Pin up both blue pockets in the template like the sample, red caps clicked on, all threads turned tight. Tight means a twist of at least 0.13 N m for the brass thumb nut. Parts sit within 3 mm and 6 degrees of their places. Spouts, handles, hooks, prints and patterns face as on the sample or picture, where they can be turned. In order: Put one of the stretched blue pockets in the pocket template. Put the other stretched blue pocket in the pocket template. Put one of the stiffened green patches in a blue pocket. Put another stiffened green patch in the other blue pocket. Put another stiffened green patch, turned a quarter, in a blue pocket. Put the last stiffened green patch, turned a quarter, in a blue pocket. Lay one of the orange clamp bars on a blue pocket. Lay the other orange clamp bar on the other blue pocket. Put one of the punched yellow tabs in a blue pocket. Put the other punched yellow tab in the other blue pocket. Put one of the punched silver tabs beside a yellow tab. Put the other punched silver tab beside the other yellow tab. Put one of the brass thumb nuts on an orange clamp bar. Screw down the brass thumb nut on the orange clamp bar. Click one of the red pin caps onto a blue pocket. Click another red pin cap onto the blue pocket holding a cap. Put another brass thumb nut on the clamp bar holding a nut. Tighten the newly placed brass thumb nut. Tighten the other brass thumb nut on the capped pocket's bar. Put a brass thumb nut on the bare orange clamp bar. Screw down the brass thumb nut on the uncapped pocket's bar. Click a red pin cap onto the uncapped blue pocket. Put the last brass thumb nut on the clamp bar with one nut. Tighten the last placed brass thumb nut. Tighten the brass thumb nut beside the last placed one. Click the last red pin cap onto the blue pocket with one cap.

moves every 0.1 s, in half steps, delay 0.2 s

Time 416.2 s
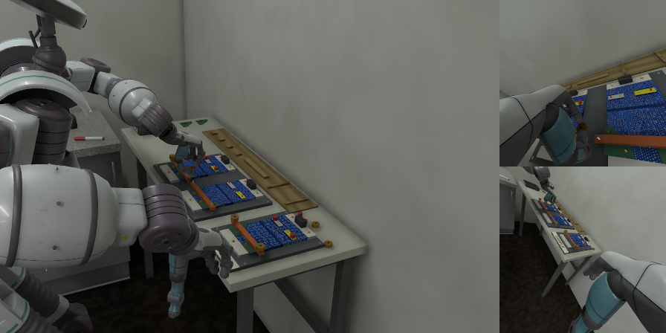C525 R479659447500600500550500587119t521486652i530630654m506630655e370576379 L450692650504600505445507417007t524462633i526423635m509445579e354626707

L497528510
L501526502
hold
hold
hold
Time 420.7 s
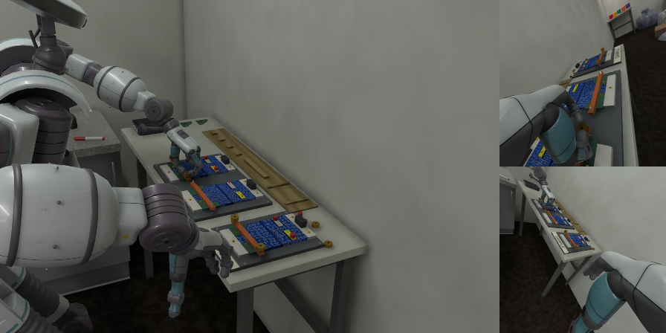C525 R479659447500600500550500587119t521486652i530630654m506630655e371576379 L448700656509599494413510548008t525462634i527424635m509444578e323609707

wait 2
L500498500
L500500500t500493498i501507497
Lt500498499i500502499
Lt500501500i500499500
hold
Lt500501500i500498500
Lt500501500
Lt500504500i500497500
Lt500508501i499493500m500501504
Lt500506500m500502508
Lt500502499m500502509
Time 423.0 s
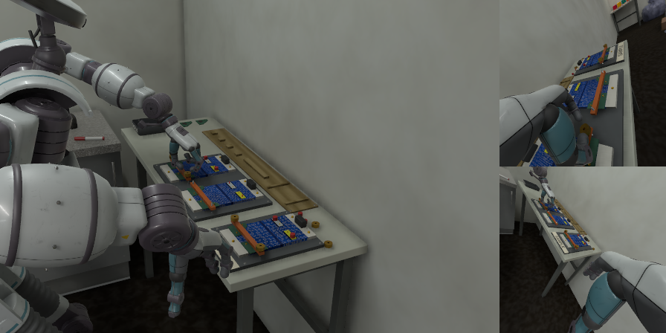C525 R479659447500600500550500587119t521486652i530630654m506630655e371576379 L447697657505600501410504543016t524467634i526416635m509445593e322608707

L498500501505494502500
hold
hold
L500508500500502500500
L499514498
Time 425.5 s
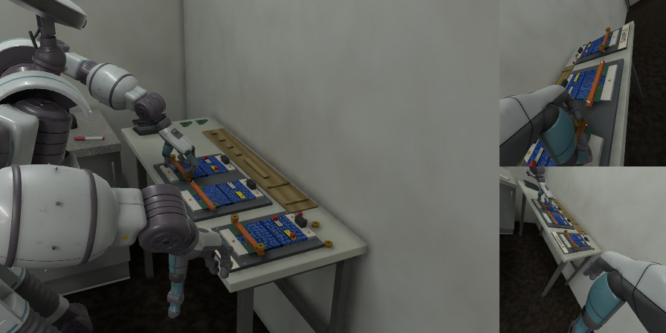C525 R479659447500600500550500587119t521486652i530630654m506630655e370576379 L441698657500599511406496533017t524467634i525414636m509445593e319607706

L528508513i499498502
L528506496
L521506482
L510506473
L493506473i499495503
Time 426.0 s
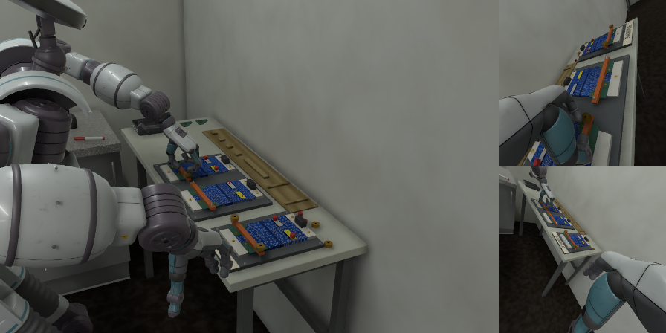C525 R479659447500600500550500587119t521486652i530630654m506630655e370576379 L445699661499599511406496533015t524467634i526418635m509445593e322608707

L480506479i499494503
L471506491
L470508504
L479510518
L489510529i499500501
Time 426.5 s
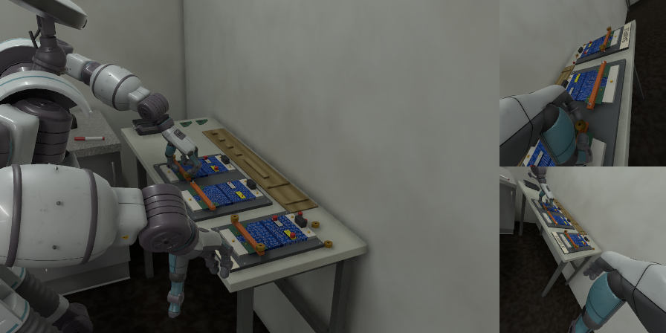C525 R479659447500600500550500587119t521486652i530630654m506630655e370576379 L443698656499599511406496533017t524467634i525414636m509445593e322608707

L505510532i499500501
L520508527
L528508513
L528506496
L521506482e530504506
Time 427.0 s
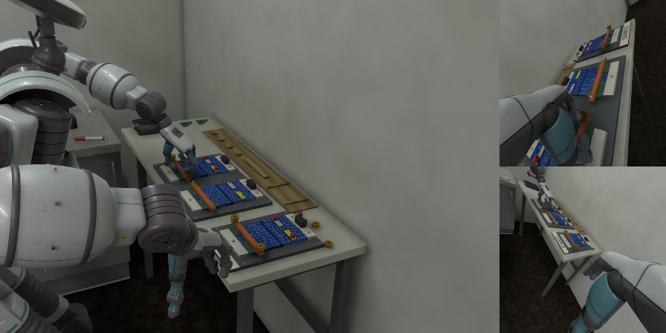C525 R479659447500600500550500587119t521486652i530630654m506630655e370576379 L442699661499599511406496533015t524467634i526417635m509445593e319608706

L510506473e525498506
L493506473i498494503
L479506478
L471506491
L470508506
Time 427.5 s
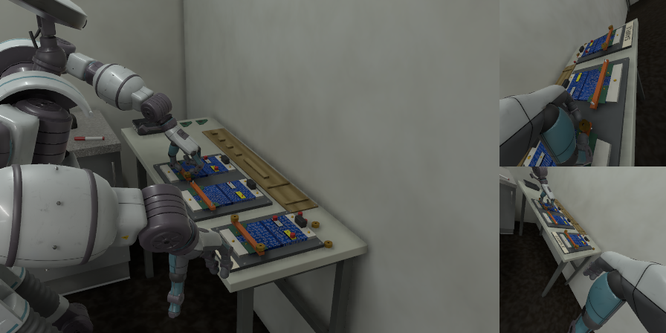C525 R479659447500600500550500587119t521486652i530630654m506630655e370576379 L445699657499599511406496533015t524467634i526417635m509445593e325608708

L478510521
L488510532i500502501
L506510534i500501501
L521508529i499500501
L527508512
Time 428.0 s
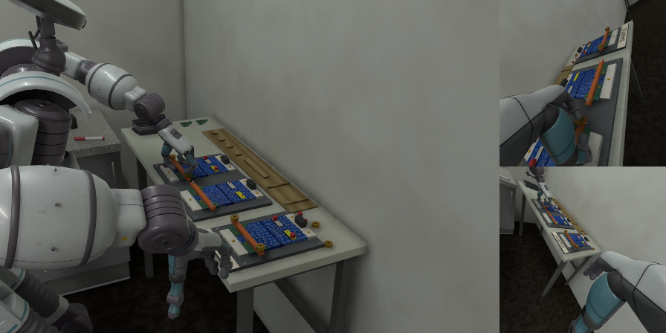C525 R479659447500600500550500587119t521486652i530630654m506630655e370576379 L440699658500599511406496533017t524467634i525415636m509445593e319607706

L528506494
L521506480i499496502
L508506474i499495503
L493506473
L480506479i498494503
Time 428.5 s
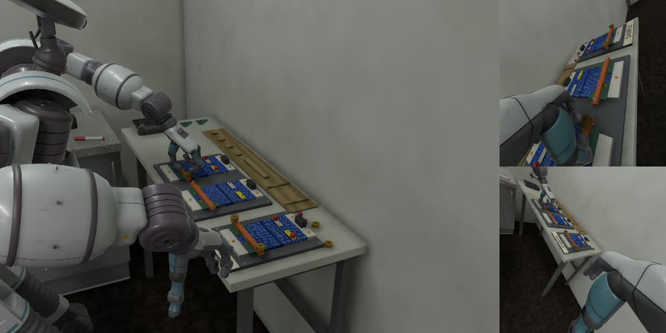C525 R479659447500600500550500587119t521486652i530630654m506630655e370576379 L446699660499599511406495533015t524467634i526419634m509445593e324608707

L474506492
L476506504i499495502
L484506508
L494504506
L506500504i500501501
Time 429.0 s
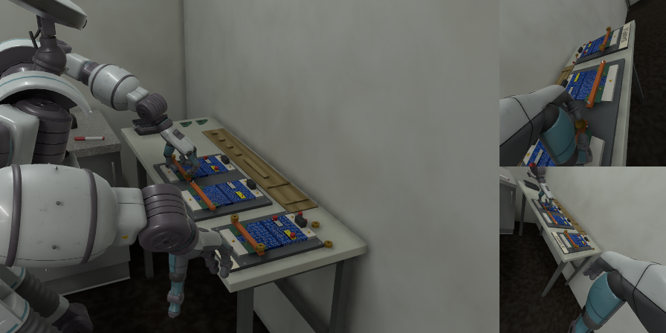C525 R479659447500600500550500587119t521486652i530630654m506630655e370576379 L442699656500599511406496533017t524467634i525413636m509445593e321608707

L516496503i500502501
L520496503i500502500
L519496506i500502499
L512498504i500502498
hold
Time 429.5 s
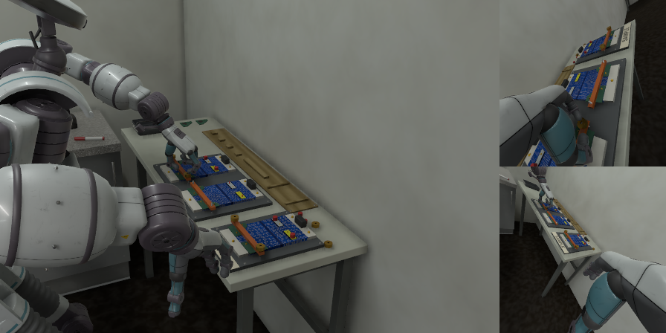C525 R479659447500600500550500587119t521486652i530630654m506630655e370576379 L444698657499599511406495533017t524467634i525414637m509445593e323608707

Li500501499
hold
Lt500501500i500499500
L506502498494500500500
L511504494487500498500
L513504493485500499500
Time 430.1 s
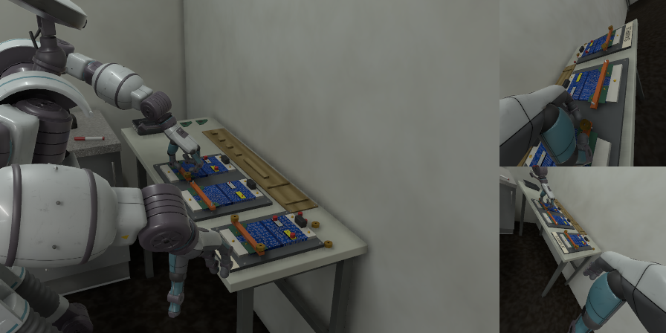C525 R479659447500600500550500587119t521486652i530630654m506630655e370576379 L445698658499599512406495533016t524467634i525416635m509445593e324608707

L509504497487496498500
L506502498491476499500
L500502500496454499500
L497500499500442500500
L497500499502436499500
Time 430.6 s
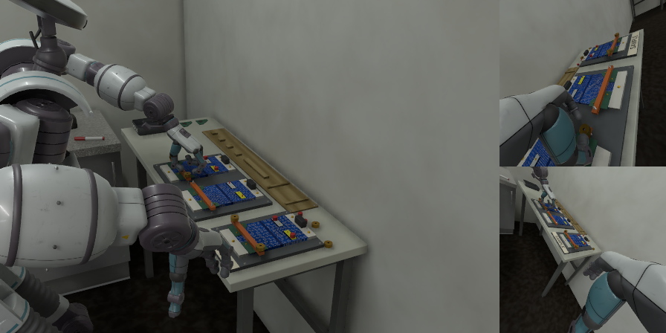C525 R479659447500600500550500587119t521486652i530630654m506630655e370576379 L448699656499600501404499526017t524468634i525415635m509445593e325609707

L498500501502430499500
L498500501502424499500
L497500499502416499500
L499500498504410499500
L499500498504406501500e604546499
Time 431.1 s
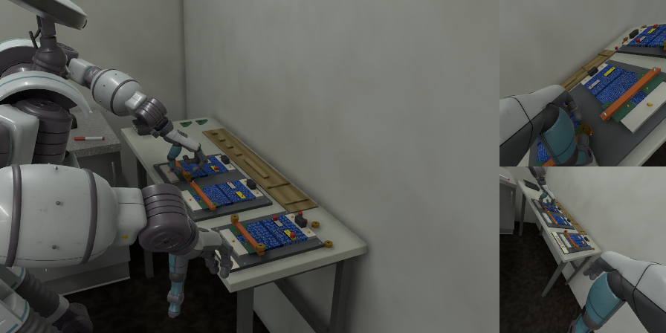C525 R479659447500600500550500587119t521486652i530630654m506630655e370576379 L447699656499600499406499466017t524468634i525415635m509445593e328614708

L499502496503416501500
L499510496503452501500
L497518499503484503500
L498518501
L498516501
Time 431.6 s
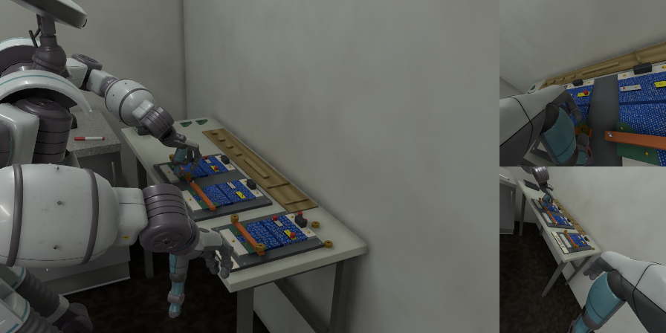C525 R480660447500600500550500587119t521486652i530630654m506630655e371576379 L447699656501600499451500413017t524468634i525415635m509445593e348624707

L500510500
hold
hold
Lt500497500i500502500
Lt501494500i501506500
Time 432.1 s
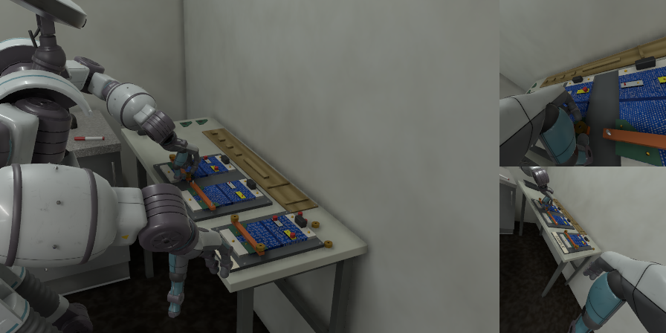C525 R479659447500600500550500587119t521486652i530630654m506630655e371576379 L447703656500600500452500412017t524468634i525415635m509445593e350626707

Lt500491499i501509500
Lt500493500
Lt500499498i500502498m500500498
Lt501492495i501507495m500501496
Lt502485492i503513492
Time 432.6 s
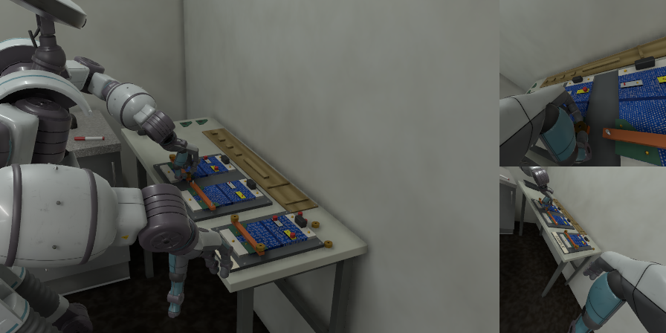C525 R479659447500600500550500587119t521486652i530630654m506630655e371576379 L447702656500600500452500412008t524462634i526422636m509445593e350626707

Lm500500496
Lt502482493i503516493m500500496
Lm500500496
L502498499500508500500t502482492i502517492m500500496
L503500501500534500500i503517492m500500496
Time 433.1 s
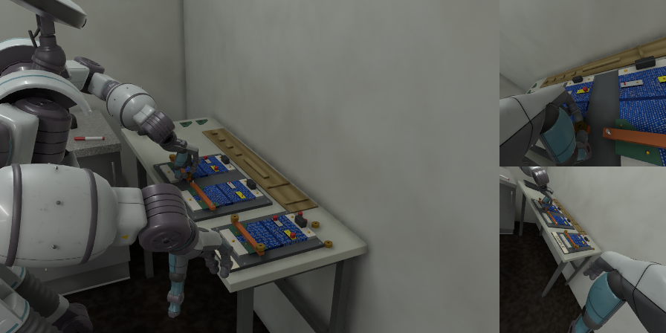C525 R479659447500600500550500587119t521486652i530630654m506630655e371576379 L446703656500600501452500412007t524461633i527423634m509446586e350626707

L503500501498558501500m500500496e437464507
L503500503498570501500
L503500503498572501500m500499497
L504500501498570501500
L504500501496570501500
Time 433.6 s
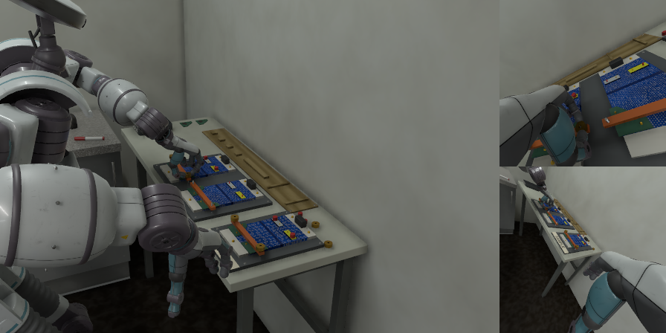C525 R479659447500600500550500587119t521486652i530630654m506630655e371576379 L447702656500600502420501441007t524461633i527423635m509446581e339620708

L504500501496572501500
L504500499496570501500e472470499
L502500499498564501500
L504500499498560501500
L502500499498556501500e507486502
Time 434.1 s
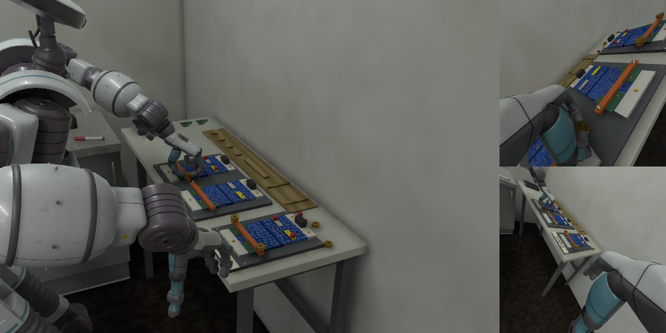C525 R479659447500600500550500587119t521486652i530630654m506630655e371576379 L447702656500600501400499501007t525461633i527423635m509445579e326613707

L502500499499554503500
L503500497499548503500t501488495i502511495
L501500497499528503500t500497499i500503499
Lt500501500i500499500
hold
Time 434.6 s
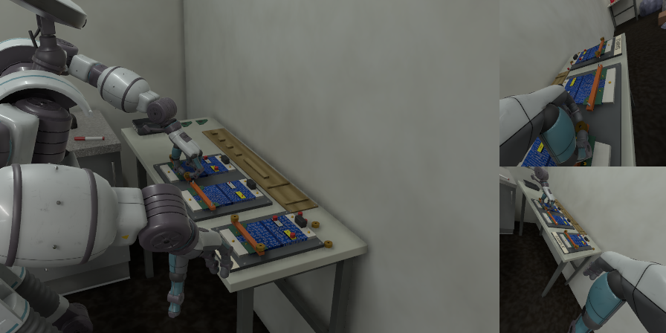C525 R479659447500600500550500587119t521486652i530630654m506630655e371576379 L448703656501600501412500547007t525462633i527423635m509445579e327609708

Lt500501500i500499500
Li500499500
Lt500503500i500497499
Lt500503500i500497500
Lt500502499
Li499498500m500501505
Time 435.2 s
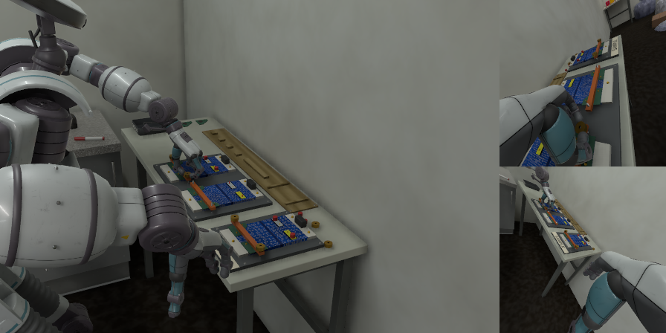C525 R479659447500600500550500587119t521486652i530630654m506630655e371576379 L448703656500600501412499548012t525465634i527421635m509445579e328609708

L500500500500494500500t500499500i499499500m500500507
L500500500500472500500m500500507
L498500501500452500500m500500508e479518495
L498500501500446500500m500500507e475530494
L496502501499442498500
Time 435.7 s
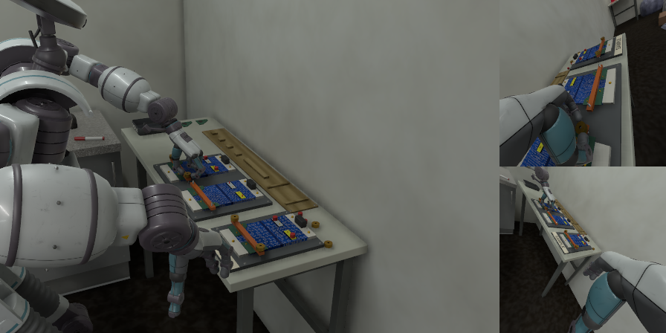C525 R479659447500600500550500587119t521486652i530630654m506630655e371576379 L448703656499600501409499540014t525466633i526418635m509445586e327609708

L498500501501438497500
L500500500502436499500
L500500500502430499500
L497500499502418499500
L497500499502408499500
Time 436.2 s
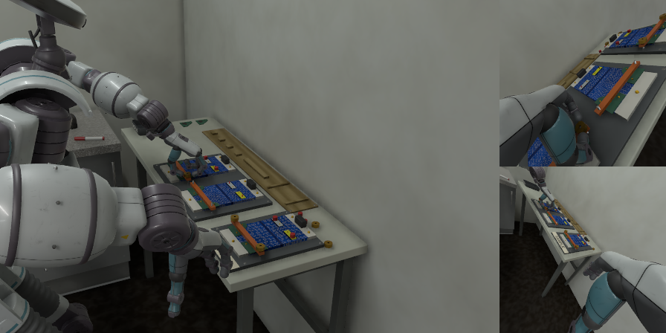C525 R479659447500600500550500587119t521486652i530630654m506630655e370576379 L447703656499600500401499487014t525466633i526418635m509445592e325616707

L497500497503400501500e595560498
L499500496503404501500
L499500496504438501500t499499500i500501500
L499500498505476502500t500495500i501505500
L498500501503496503500t500492500
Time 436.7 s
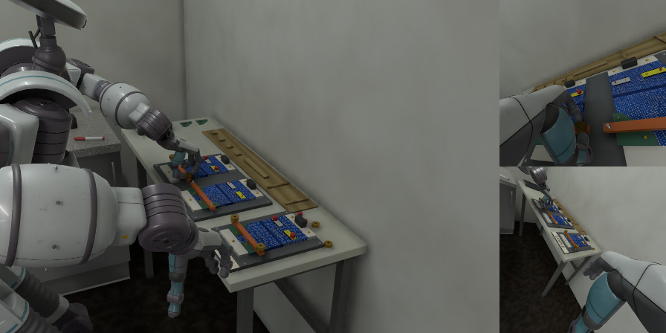C525 R479659447500600500550500587119t521486652i530630654m506630655e370576379 L447702656501600499443499418014t525466633i526418635m509445592e343629706

Lt500499500i500505500
Lt500503499i500501500
Lt500496497i501506498m500500499
Lt501487494i502512494m500501496
Lt501486494i502512493
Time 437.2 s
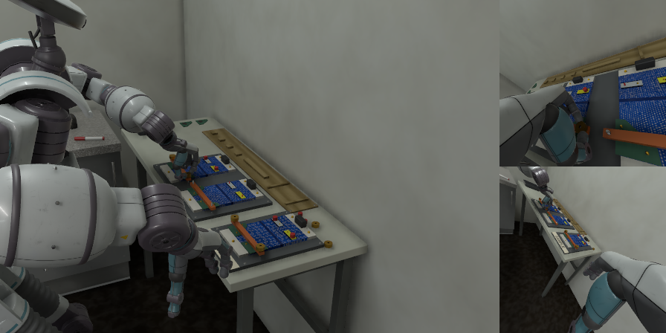C525 R479659447500600500550500587119t521486652i530630654m506630655e370576379 L447702656500600501452501412010t524464634i526422635m509445592e347632706

Lt501488495i502511494m500500496
Lt501487495i502513494m500500496
L499500498498504501500m500500496
L500500500498528501500t502486495i503514494m500500496
L501500502498556501500i503515493m500500496
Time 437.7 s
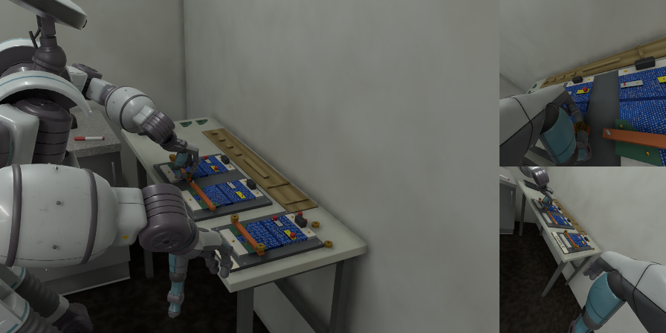C525 R479659447500600500550500587119t521486652i530630654m506630655e370576379 L447702656500600501452501412007t524462633i526423635m509446587e347632705

L501500502500568500500t501484493i503516492m500500496e431450508
L503500501500570500500t501483492i503517491m500500496
L503500501498570501500t501483492i504518490m500499497
L503500501496570499500
L504500499496570499500i502518490m500499499
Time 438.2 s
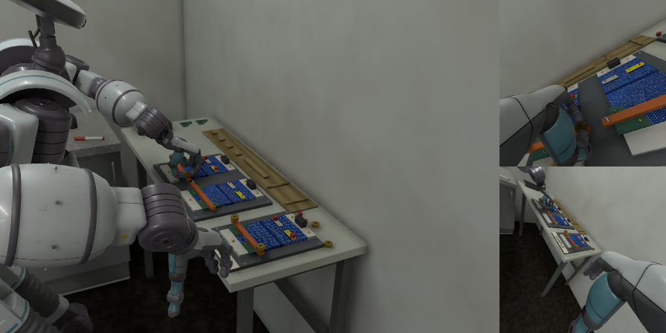C525 R479659447500600500550500587119t521486652i530630654m506630655e370576379 L447702656499600502417500444007t525462633i526424635m509446580e334623707

L504500499498570501500t502483492i499517491
L504500499498566501500
L502498499497560499500
L502498499497558499500e505480502
L502498499500558500500
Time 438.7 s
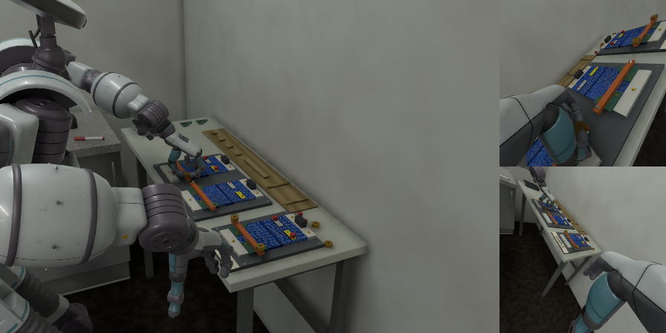C525 R479659447500600500550500587119t521486652i530630654m506630655e370576379 L447703656499600501400499505007t525462633i528425635m509444578e324615707

L504498499500552500500
L502498499498530501500i502516491
hold
L502498499501502502500t500484493
hold
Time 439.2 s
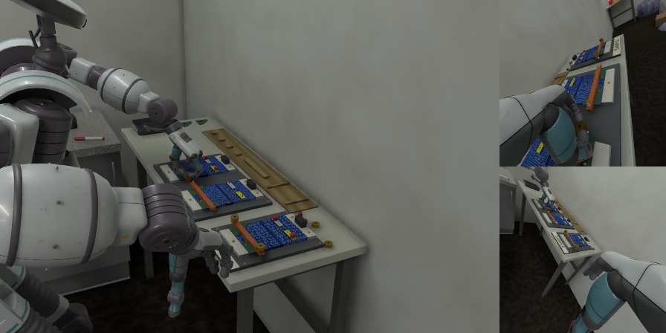C525 R479659447500600500550500587119t521486652i530630654m506630655e371576379 L448703656500600500412500547007t526462633i527424635m509444578e326613707

hold
Lt500489495i502511494
Lt500497499i501504499
Lt500501500i500499500
L500498500
Lt500500499
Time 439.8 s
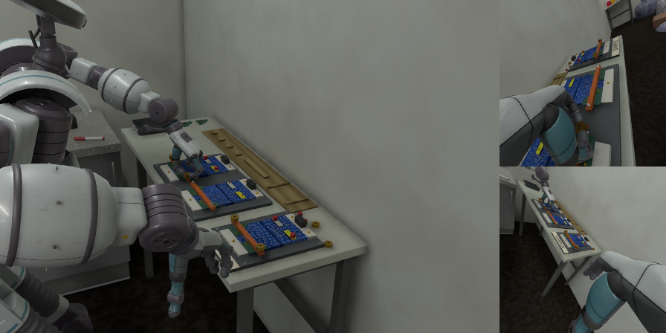C525 R479659447500600500550500587119t521486652i530630654m506630655e371576379 L448703656500600500412500548008t526463633i527424635m509444578e326613707

Li500499499
Lt499503499i499497499
Lt499504500i499496500
Lt499504500
Lt500501500i500497500m500501505
L500500500500496500500t499498500m500502509
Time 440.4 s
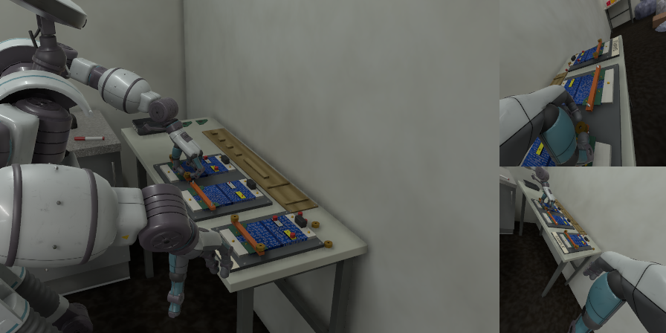C525 R479659447500600500550500587119t521486652i530630654m506630655e371576379 L448702656500600500412499548015t526467633i526419635m509444578e326613707

L498502501500476500500i500499500m500501510
L498502501500454500500m500500508
L497500499500444500500m500499505e481522494
L497500499502442499500e483534493
L496502501502438499500m500500502
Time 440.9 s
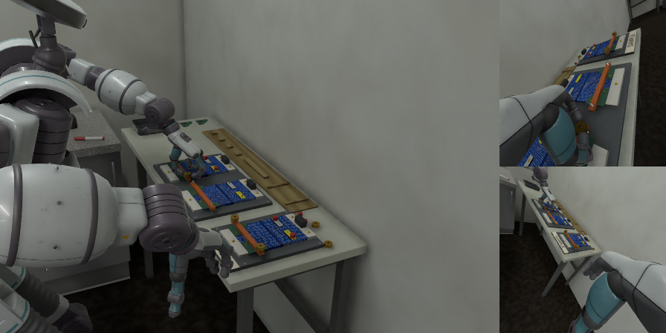C525 R479659447500600500550500587119t521486652i530630654m506630655e371576379 L448703656499600500404499527014t525466633i526417635m509446590e325613707

L499498503501434497500
L500498500501428497500
L499500498502418499500
L497500499503412501500
L497500499503440501500
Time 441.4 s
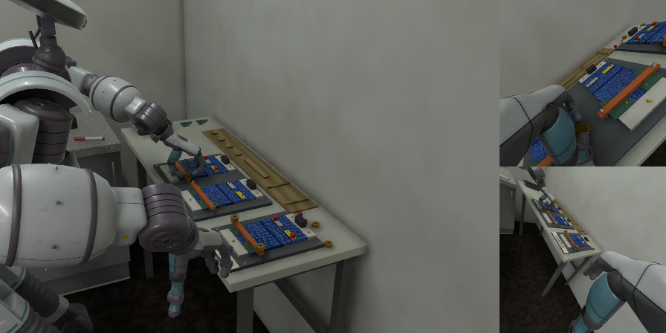C525 R479659447500600500550500587119t521486652i530630654m506630655e370576379 L447702656500600499406500466014t525466633i526417635m509446593e325621706

L499500498503476501500
hold
Li500501500
Lt499496500i500504500
Lt499492500i501508500
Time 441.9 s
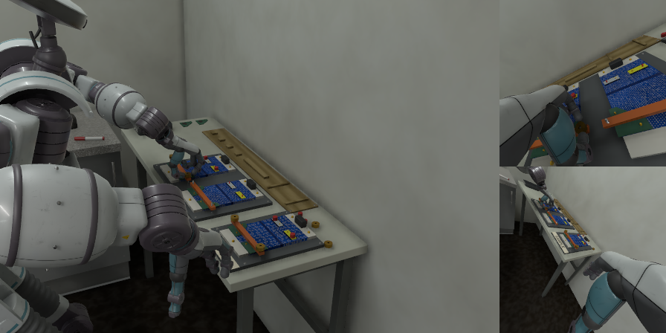C525 R479659447500600500550500587119t521486652i530630654m506630655e370576379 L447702656500600500423500436014t525466633i526417635m509446593e334629705

Lt500491500i501505500
Lt500502500i500499500
Lt501496497i501505497m500500498
Lt502489494i502513493m500500496
Lt502482492i503518491
Li503516492m500500496
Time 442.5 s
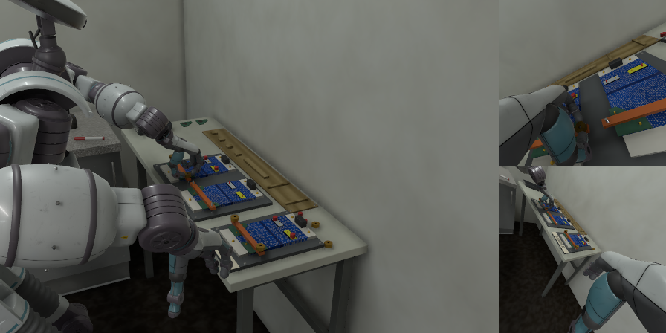C525 R479659447500600500550500587119t521486652i530630654m506630655e370576379 L447702656500600500423500436010t524464633i526421635m509446592e334630705

Lt502482492i503517492m500500496
L500500500500504500500m500500496
L501500502500530500500m500500496
L503500501498560501500m500500496
L503500501498576501500
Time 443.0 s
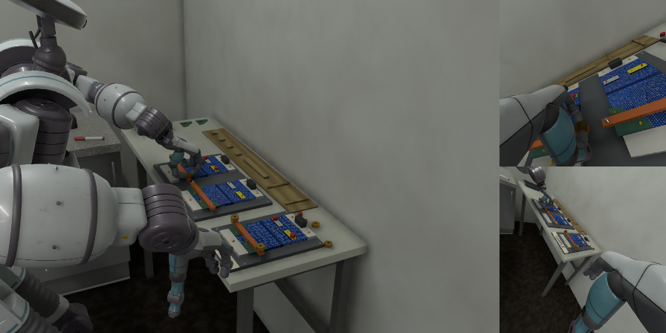C525 R479659447500600500550500587119t521486652i530630654m506630655e370576379 L447702656500600501423500437008t524462632i526423635m509446586e333629705

L504500499498580501500m500500496e458454502
L503500497498576501500t500487495i503514493m500499497
L504500499498568501500t499488495
L503500497497562499500t499485494i503516492m500499499
L503500497497560499500t499484493i503517491
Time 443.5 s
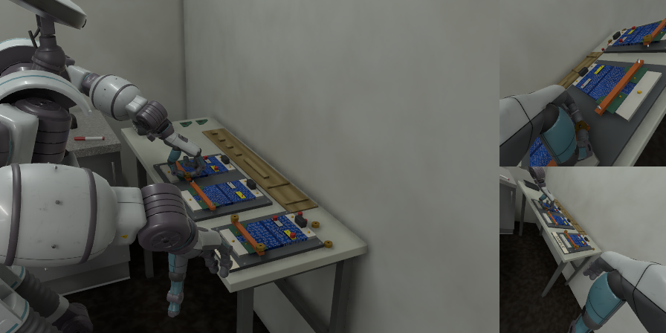C525 R479659447500600500550500587119t521486652i530630654m506630655e370576379 L447703656499600501400499496006t526461632i526423635m509445580e323619706

L503498497498560501500
L503498497497546499500
L503498497499524498500
hold
L501500497500502500500
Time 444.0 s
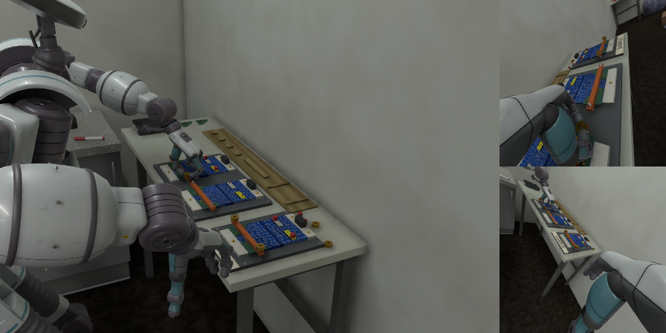C525 R479659447500600500550500587119t521486652i530630654m506630655e370576379 L448703656500600500411499545007t528462632i526423635m509444579e324617706

hold
L501500497500512500500
L502500495500532500500e518498504
L502500495500546500500
L501500496498550501500
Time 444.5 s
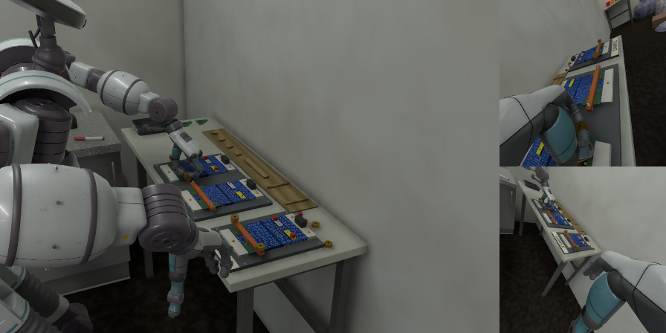C525 R479659447500600500550500587119t521486652i530630654m506630655e370576379 L448702656500600501413500550007t528462633i526423635m509444579e325617706

L501500496498540501500t495484492
L501500496500522500500
hold
hold
hold
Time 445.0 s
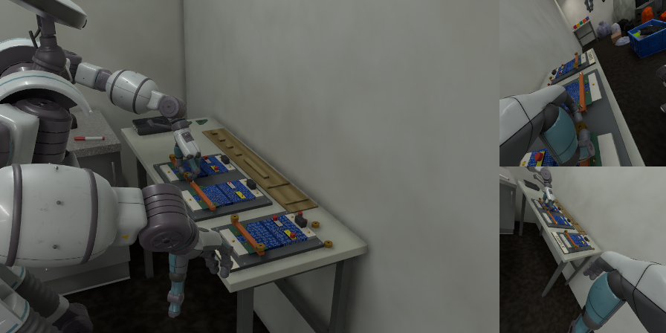C525 R479659447500600500550500587119t521486652i530630654m506630655e371576379 L448703656500600500434500575008t529462633i526423636m509444579e330618707

Lt497492497i502509496
Lt500499500i500501500
Lt500501500i500499500
hold
Lt499501500i500498500
hold
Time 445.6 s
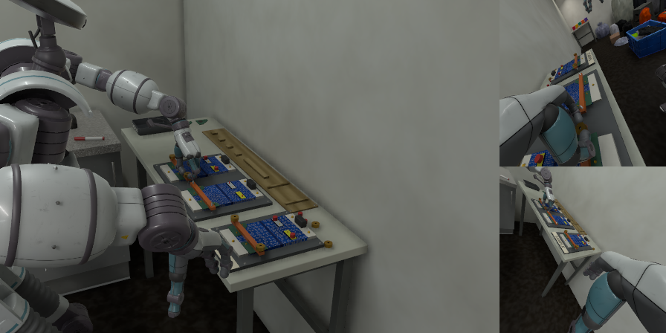C525 R479659447500600500550500587119t521486652i530630654m506630655e370576379 L448702655500600500435500576010t530464633i526423636m509444579e331618707

Lt499504500i499495500m500500501
Lt496507501i499493499m500501506
Lt494507501m500502509
Lt496501500m500502509
L498490501t498497499m500500507
L499470503m500499505
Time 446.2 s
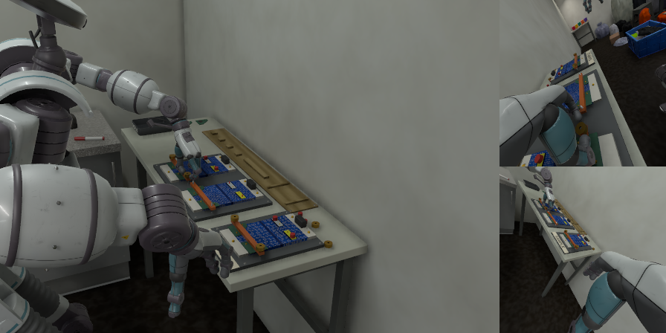C525 R479659447500600500550500587119t521486652i530630654m506630655e370576379 L448702656500600500435500576021t525472634i525415635m509446586e331619707

L495456510500498500500i500501500
L486450526500494500500
L483460531500486500500
L489480523500474500500
L494494513500466500500
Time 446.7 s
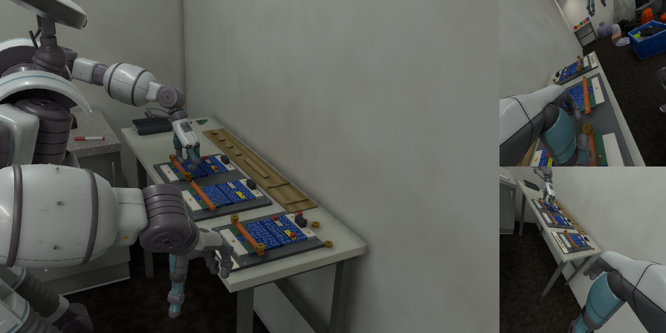C525 R479659447500600500550500587119t521486652i530630654m506630655e370576379 L446693659500600501433500574017t524468633i525416635m509446592e327615707

L495498510500464500500
L495500510500464500500
L493500515500462500500
L490500519500462500500
L487500524500462500500
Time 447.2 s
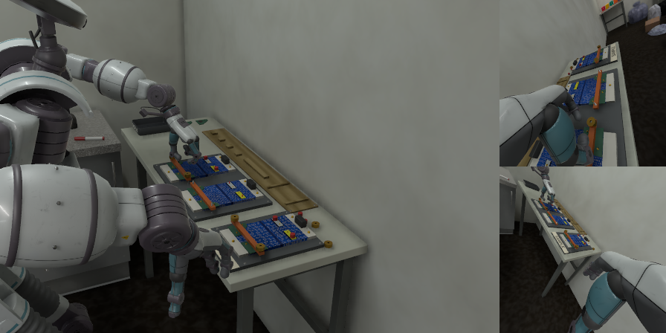C525 R479659447500600500550500587119t521486652i530630654m506630655e370576379 L444692663499600500413499549017t524468633i525416635m509446592e319611706

L487500524501464497500
L488500526502464499500
L487500524500464500500
L487500524500462500500
L485500524502462499500
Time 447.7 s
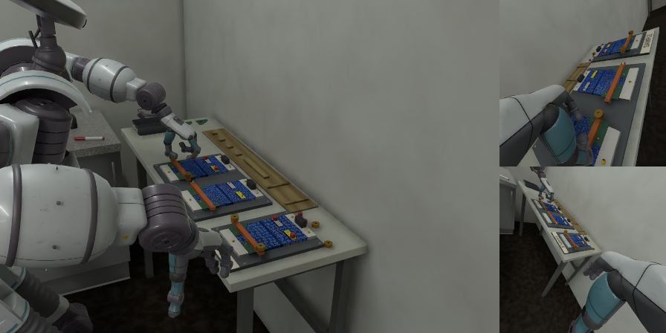C525 R479659447500600500550500587119t521486652i530630654m506630655e370576379 L441691669500600500401500516017t524468633i525416635m509446592e311608704

L488500526502464499500
L488500526500464500500
L487502524500462500500
L487502524502462499500
L488500526502464499500
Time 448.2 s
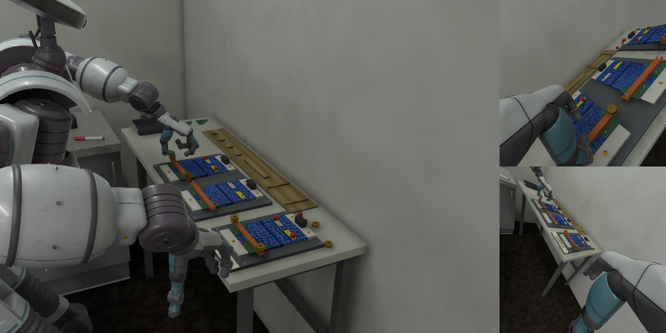C525 R479659447500600500550500587119t521486652i530630654m506630655e370576379 L437691676500600500402500482017t524468633i525416635m509446592e306605703

L487498524500464500500
L487500524500462500500
L487502524501462502500
L488502526501464502500
L488500526503464501500
